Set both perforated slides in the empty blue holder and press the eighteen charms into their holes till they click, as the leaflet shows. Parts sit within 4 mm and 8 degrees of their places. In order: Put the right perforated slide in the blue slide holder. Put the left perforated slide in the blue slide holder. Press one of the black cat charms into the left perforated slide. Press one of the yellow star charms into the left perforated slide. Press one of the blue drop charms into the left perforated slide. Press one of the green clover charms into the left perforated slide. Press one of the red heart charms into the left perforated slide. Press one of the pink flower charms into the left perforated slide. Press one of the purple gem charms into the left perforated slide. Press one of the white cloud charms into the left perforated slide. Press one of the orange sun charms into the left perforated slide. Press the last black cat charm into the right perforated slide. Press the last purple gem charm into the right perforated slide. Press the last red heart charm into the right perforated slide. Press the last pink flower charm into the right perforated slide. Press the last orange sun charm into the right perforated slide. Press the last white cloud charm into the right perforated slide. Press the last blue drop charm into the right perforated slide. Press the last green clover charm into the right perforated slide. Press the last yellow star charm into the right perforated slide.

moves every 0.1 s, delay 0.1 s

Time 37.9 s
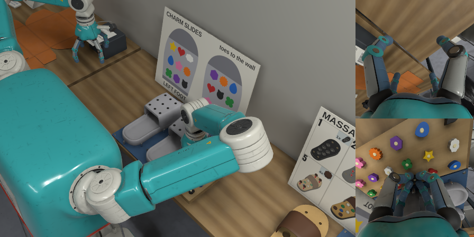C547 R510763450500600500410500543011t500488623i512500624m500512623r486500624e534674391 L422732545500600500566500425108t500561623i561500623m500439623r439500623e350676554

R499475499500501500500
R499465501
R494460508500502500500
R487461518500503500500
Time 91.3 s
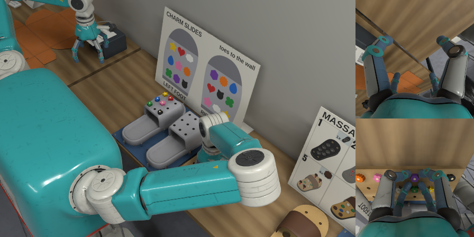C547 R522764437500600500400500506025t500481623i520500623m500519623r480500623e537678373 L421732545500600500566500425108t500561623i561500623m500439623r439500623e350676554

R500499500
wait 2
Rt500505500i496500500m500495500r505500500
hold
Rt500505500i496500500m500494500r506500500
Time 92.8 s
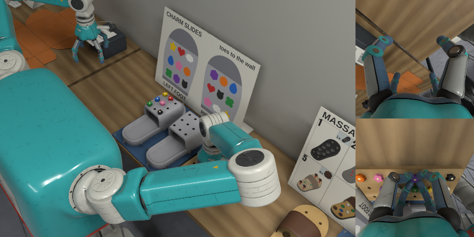C547 R522762436500600500400500506013t500487623i514500623m500514624r487500623e536677372 L421732545500600500566500425108t500561623i561500623m500439623r439500623e350676554

R493462509e492479502
R487461518
R480469527
R474480534
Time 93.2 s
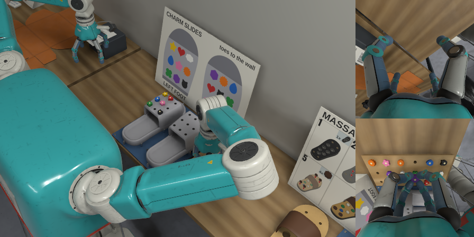C547 R518746442500600501400500506013t500487623i514500623m500514624r487500623e533669377 L421732545500600500566500425108t500561623i561500623m500439623r439500623e350676554

R471490539 L500499500
R470496540
R470498540
R469499540
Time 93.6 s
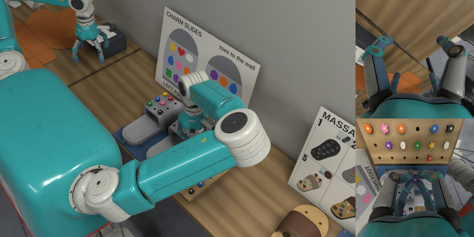C547 R505743459500600500400500506013t500487623i514500623m500514624r487500623e529667397 L422732545500600500566500425108t500561623i561500623m500439623r439500623e350676554

R469499540e483499546
R470499540e480500544
R470499540
R470499539
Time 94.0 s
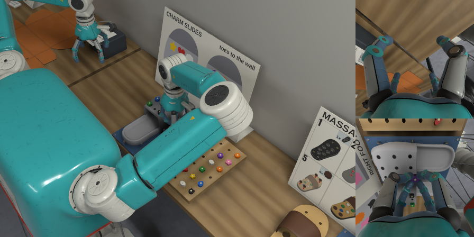C547 R491743476500600500400500506013t500487623i514500623m500514624r487500623e521668417 L422732545500600500566500425108t500561623i561500623m500439623r439500623e350676554

R471498538
R474499534
R480501526
R489505514
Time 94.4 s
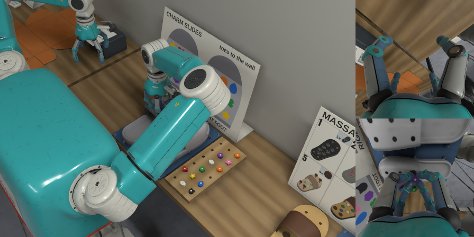C547 R479743492500600500400500506013t500487623i514500623m500514624r487500623e510671431 L422732545500600500566500425108t500561623i561500623m500439623r439500623e350676554

R496505505m501488494r509500496
R499503501
R499500500
hold
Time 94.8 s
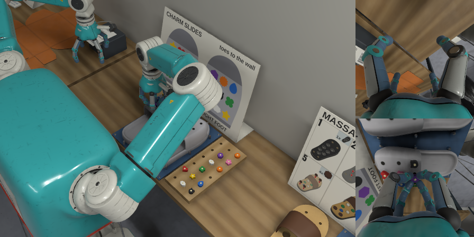C547 R478745494500600500400500506013t500487623i514500623m500513624r487500623e509672432 L422732545500600500566500425108t500561623i561500623m500439623r439500623e350676554

hold
hold
R501500499
R501502499
R500505499
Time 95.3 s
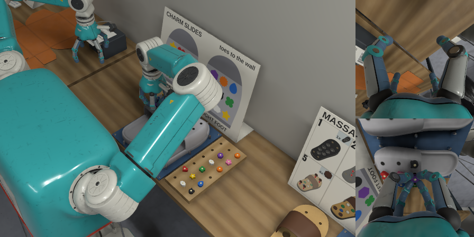C547 R478746494500600500400500506013t500487623i514500623m500513624r487500623e510672432 L422732545500600500566500425108t500561623i561500623m500439623r439500623e350676554

R499507499
R499504500
hold
R500499499
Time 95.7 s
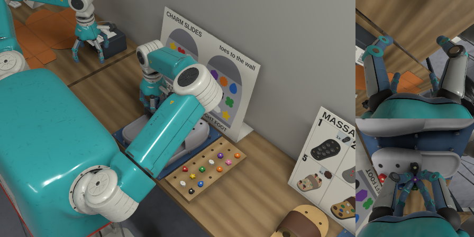C547 R478748494500600500400500506013t500487623i514500623m500513624r487500623e510673433 L422732545500600500566500425108t500561623i561500623m500439623r439500623e350676554

hold
Rt500509495i488500494m501485492r512500494
R499503500t500515491i480500488m501477485r521500487
R499508500t500519487i474500482m501471479r527500481
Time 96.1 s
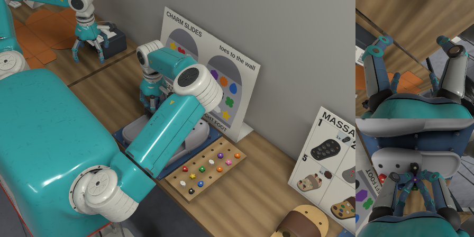C547 R478749494500600500400500506012t500487623i514500622m500513623r488500623e510674433 L422732545500600500566500425108t500561623i561500623m500439623r439500623e350676554

R500511499
R500514499t500519488i475500483
R500514499m500473481
R500512499
